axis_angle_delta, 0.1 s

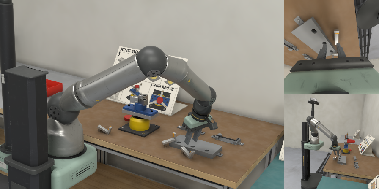R 453 -311 920, 16 28 -95, -93 36 -5, 32. Base. Camera -1106 -1050 1691, 80 50 -32, 55 -84 4

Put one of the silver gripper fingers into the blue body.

position: -1.4 0.6 0.1; rotation: 0.61 0.75 -0.26 2.7
base: 0.0 0.0 0.0
